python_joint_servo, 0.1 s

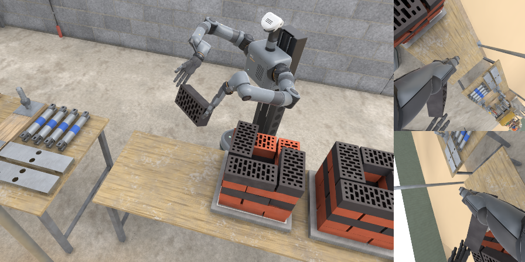R joints 106 50 -80 80 -96 29 -10, 687 112 602, 46 87 19, 61 -16 -78, 28, tips 58 103 74, 33 143 97, 6 153 102, -23 155 81. L joints 78 78 -48 63 -72 71 -38, 720 330 595, 80 -59 -10, -2 -20 98, 28, tips 58 -103 74, 33 -142 97, 6 -153 101, -23 -152 86. Torso joints 557. Base. Camera 1206 1260 1455, -32 -62 -72, -91 42 5
right.servo_j([1.849, 0.879, -1.398, 1.404, -1.681, 0.499, -0.176])
right.gripper.move(0.028)
right.move_thumb(0.058, 0.103, 0.074)
right.move_index(0.033, 0.143, 0.097)
right.move_middle(0.006, 0.153, 0.102)
right.move_ring(-0.023, 0.155, 0.081)
left.servo_j([1.368, 1.365, -0.844, 1.095, -1.259, 1.239, -0.659])
left.gripper.move(0.028)
left.move_thumb(0.058, -0.103, 0.074)
left.move_index(0.033, -0.142, 0.097)
left.move_middle(0.006, -0.153, 0.101)
left.move_ring(-0.023, -0.152, 0.086)
torso.move(0.557)
base.move(0.000, 0.000, 0.000)

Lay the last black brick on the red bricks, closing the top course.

right.servo_j([1.833, 0.859, -1.375, 1.407, -1.707, 0.412, -0.090])
right.move_ring(-0.019, 0.118, 0.117)
left.servo_j([1.349, 1.359, -0.822, 1.129, -1.216, 1.181, -0.560])
left.gripper.move(0.029)
left.move_index(0.033, -0.142, 0.096)
left.move_middle(0.006, -0.152, 0.102)
left.move_ring(-0.019, -0.120, 0.116)
base.move(-0.046, 0.000, -0.001)
